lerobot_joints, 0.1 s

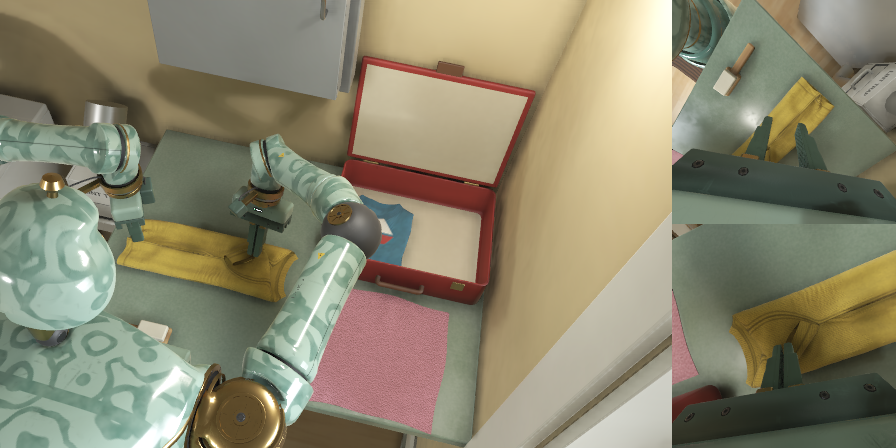R joints 111 16 -121 73 -81 96 -158, 506 -106 47, -40 4 -92, 11 99 0, 3. L joints 100 29 -77 116 140 -127 73, 418 87 162, 0 0 -100, 86 50 0, 33. Torso joints 252. Base. Camera -136 -354 1114, 57 8 -81, 25 -96 8
{"right_j1.pos": 110.8, "right_j2.pos": 15.9, "right_j3.pos": -120.9, "right_j4.pos": 72.8, "right_j5.pos": -81.3, "right_j6.pos": 96.5, "right_j7.pos": -158.3, "right_grip.pos": 2, "left_j1.pos": 100.1, "left_j2.pos": 28.9, "left_j3.pos": -77.0, "left_j4.pos": 116.4, "left_j5.pos": 139.8, "left_j6.pos": -126.9, "left_j7.pos": 73.1, "left_grip.pos": 30, "t1.pos": 252.3, "forward.pos": 0.0, "left.pos": 0.0, "turn_left.pos": 0.0}

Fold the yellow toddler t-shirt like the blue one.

{"right_j1.pos": 108.9, "right_j2.pos": 13.7, "right_j3.pos": -121.7, "right_j4.pos": 66.3, "right_j5.pos": -79.8, "right_j6.pos": 100.7, "right_j7.pos": -162.8, "right_grip.pos": 2, "left_j1.pos": 100.1, "left_j2.pos": 28.9, "left_j3.pos": -77.0, "left_j4.pos": 116.4, "left_j5.pos": 139.8, "left_j6.pos": -126.9, "left_j7.pos": 73.1, "left_grip.pos": 30, "t1.pos": 252.3, "forward.pos": 0.0, "left.pos": 0.0, "turn_left.pos": 0.0}
